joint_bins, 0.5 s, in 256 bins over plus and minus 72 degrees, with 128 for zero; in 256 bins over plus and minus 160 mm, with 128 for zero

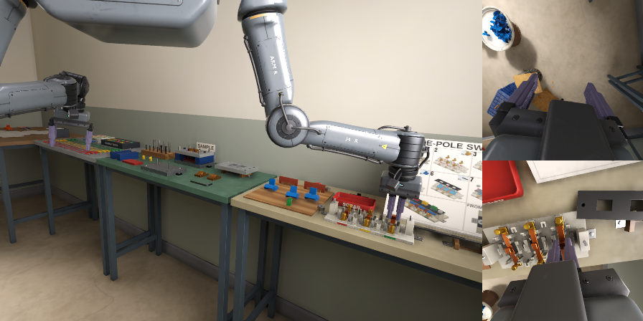R joints -1 10 95 78 -53 -77 -6, 101 -693 51, 16 -11 -98, -57 -82 0, 11. L joints -23 15 3 129 14 -101 12, 314 358 177, 10 20 -97, 38 -91 -15, 94. Torso joints 608. Base. Camera -573 -210 334, 98 -4 -21, -3 -100 5

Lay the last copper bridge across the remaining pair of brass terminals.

124 128 123 123 134 135 127 0 128 128 128 128 128 128 128 255 128 128 128 128
